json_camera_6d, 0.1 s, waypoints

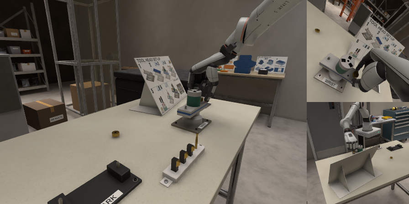R 205 -24 710, -1 95 32, -78 -21 60, 19, tips 22 38 176, 22 95 178, 8 62 106, -14 57 94, -30 56 84. Base. Camera 296, 0 -95 -30
{"arm": {"position": [0.205, -0.024, 0.710], "rotation": [-0.631, 0.237, -0.739, -0.776, -0.210, 0.595], "gripper": 0.019, "thumb": [0.022, 0.038, 0.176], "index": [0.022, 0.095, 0.178], "middle": [0.008, 0.062, 0.106], "ring": [-0.014, 0.057, 0.094], "little": [-0.030, 0.056, 0.084]}, "base": [0.000, 0.000, 0.000]}

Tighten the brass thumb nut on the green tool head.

{"arm": {"position": [0.205, -0.024, 0.709], "rotation": [-0.409, 0.268, -0.872, -0.912, -0.145, 0.383], "gripper": 0.019, "thumb": [0.022, 0.038, 0.176], "index": [0.022, 0.095, 0.178], "middle": [0.008, 0.062, 0.106], "ring": [-0.014, 0.057, 0.094], "little": [-0.031, 0.056, 0.085]}, "base": [0.000, 0.000, 0.000]}
